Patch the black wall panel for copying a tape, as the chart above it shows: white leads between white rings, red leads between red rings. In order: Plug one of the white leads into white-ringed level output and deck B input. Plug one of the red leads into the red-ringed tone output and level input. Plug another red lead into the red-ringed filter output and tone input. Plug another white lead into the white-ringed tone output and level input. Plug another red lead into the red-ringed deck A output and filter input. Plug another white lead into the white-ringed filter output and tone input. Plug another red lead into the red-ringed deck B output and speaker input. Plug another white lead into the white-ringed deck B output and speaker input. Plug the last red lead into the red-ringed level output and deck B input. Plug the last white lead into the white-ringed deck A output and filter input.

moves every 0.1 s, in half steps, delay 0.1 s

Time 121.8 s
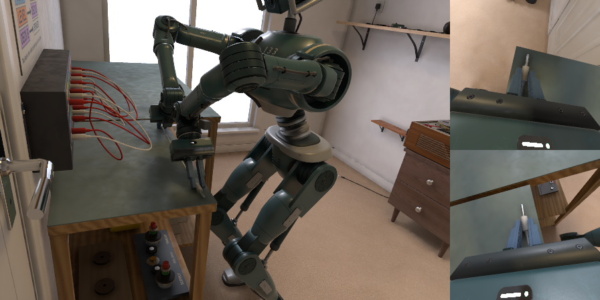C524 R449609535475571566594500535013e447526556 L491610430526570434407500463013e509527413

hold
hold
R498494501 L501496497
R498486501500498500500 L501486497503502501500
R497472499500490500500 L499474498501508502500
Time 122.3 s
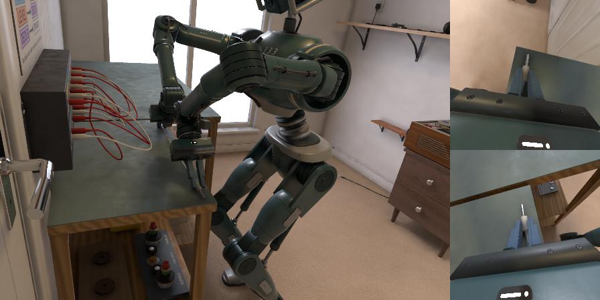C524 R449608535475571566594500535012e447525556 L491609429526571434407500463012e509527413

R497464499500482500500 L497464499500516500500
R494462496500470500500 L493462499499526498500
R491462491500458500500e510458506 L490462503500536500500
R494456483501452502500 L486456509500544500500
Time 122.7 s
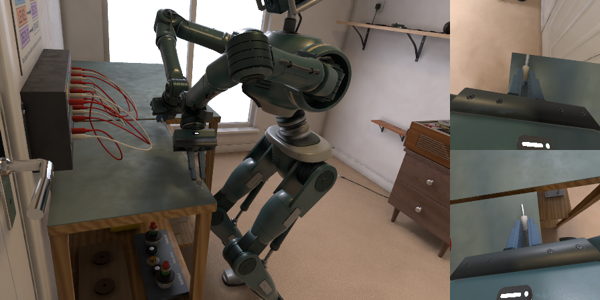C524 R448601534465571561587500550012e448520558 L490602429516571431403500477012e511522412

R498450477501448502500 L482448513500550500500
R500444469500448500500 L478442519500552500500e521444503
R500438458497448499500 L475438521501552502500
R502434439494450501500 L469434515503550505500
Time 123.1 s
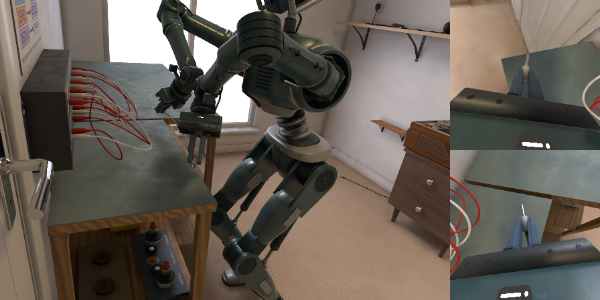C524 R447590529445571544562500578012e451510560 L486591432491571430401500513012e515513412

R502432417490450503500 L466432508504550509500
R502430394487450502500 L462430499508550512500
R502428381485450501500 L457428494511550513500
R500430373483450502500e518470491 L452428492512548512500
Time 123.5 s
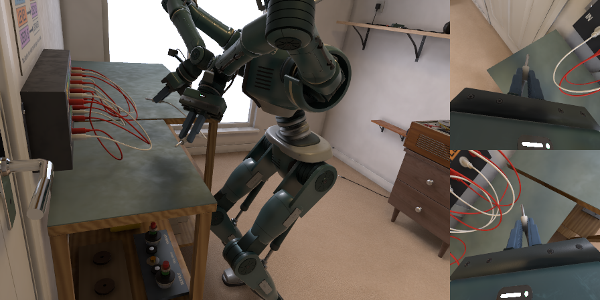C524 R447576510433573516530507595012e455501561 L479577434463572442412492547012e527503407

R500432371481452502500e514478489 L447430492512548512500
R492444368481452502500e507492488 L431432487511548514500
R481456369480454501500e497508486 L416436479511548514500
R467472369482454500500e490522480 L397442468511546513500
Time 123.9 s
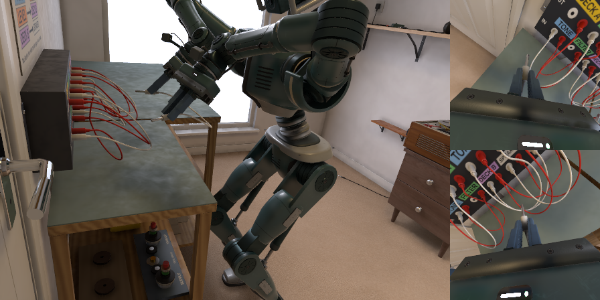C524 R446563483432572483496519598012e458497558 L466562431440572465434480573012e547504397

R459482371483456502500 L389448465509542514500
R455500384486464503500 L397464468508534512500
R455516402489472501500 L414480473506528508500e479510502
R452536425493484499500 L434502483504518505500
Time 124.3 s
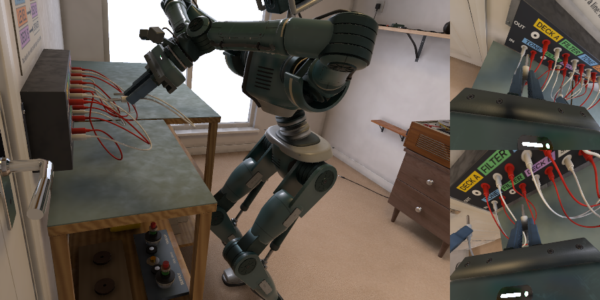C524 R438560458440568458469529591012e455502553 L445553425428568489459471586012e551508393

R449550445496492500500 L451518491
R449558456 L463528498
R453558463 L470528497500500500500
R465546473 L478524500
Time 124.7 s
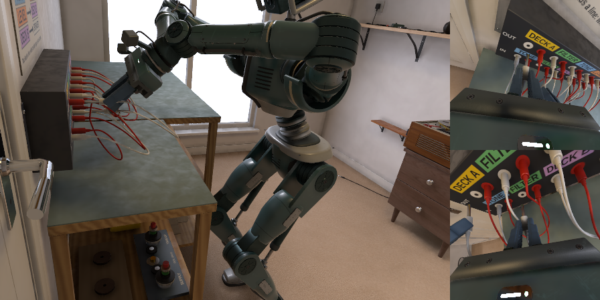C524 R428570446443567453464531588012e453512545 L435556423426567494464469588012e545510395

R476532483 L486516498
R488516493 L494506501
R495506498
hold
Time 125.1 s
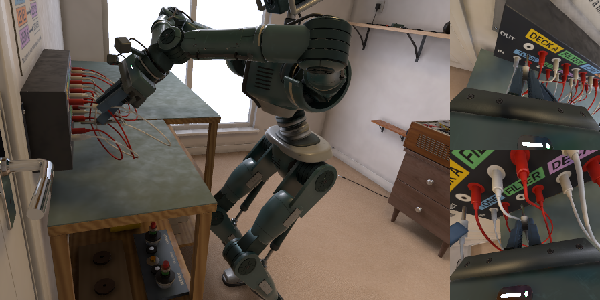C524 R424575443443567453464531588012e453518541 L432558423426567494464469588012e541511395

hold
hold
R490502498 L490500494
R481504494 L480498487
R476504492 L476500487
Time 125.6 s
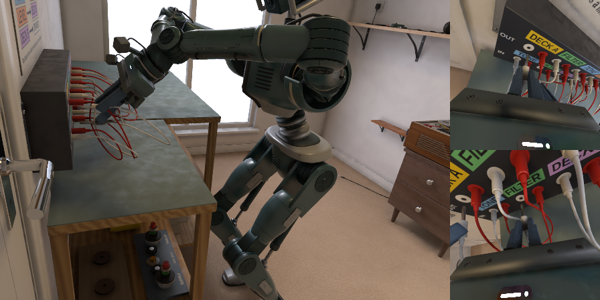C524 R422575443443567453464531588012e453518540 L431558422426567494464469588012e541511395

R479502493 L477500489
R479500493 L478498491
R477500489 L477498489
R472500489 L474500488
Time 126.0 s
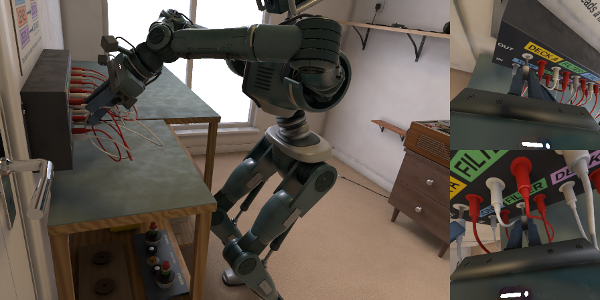C524 R418575441443567452464531588012e453520539 L426558420426567494464469588012e538512397

R471502490 L472500487
R468502489 L469502486
R468502489 L469502486e480498510
R467502487 L465502484
